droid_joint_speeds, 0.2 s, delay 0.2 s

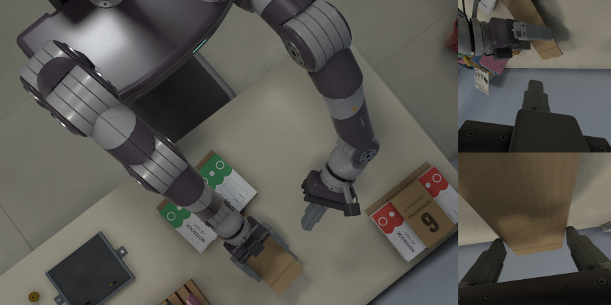R joints -8 44 63 52 3 -33 -1, 613 -117 57, 79 8 -61, -11 99 0, 89. L joints -4 53 6 86 -98 -44 -112, 590 0 205, 28 -71 -64, 79 56 -27, 0. Torso joints 829. Base. Camera 458 -114 1362, -8 7 -99, 66 75 0

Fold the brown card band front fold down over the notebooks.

[-0.02, -0.21, 0.45, 0.13, -0.01, -1.05, 0.03, 0.08, -0.18, 0.18, -0.18, -0.28, -0.29, 0.18, 0.59, 1.00, 0.000, 0.000, 0.000, 0.00]
